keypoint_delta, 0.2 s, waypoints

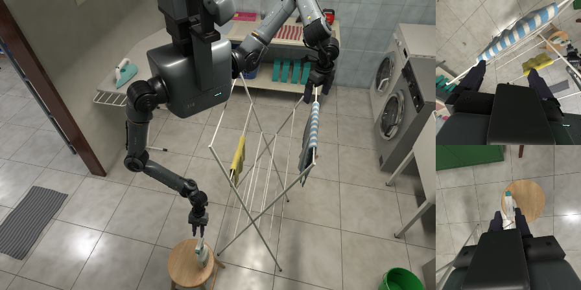R -166 1361 608, -8 89 -44, -98 0 18, 29. L 376 731 918, 0 100 0, -86 0 -51, 94. Base. Camera 2160, -4 74 67, 100 5 0

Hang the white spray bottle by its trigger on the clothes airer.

R511508509528501488456500512 L500500500500500500500500500
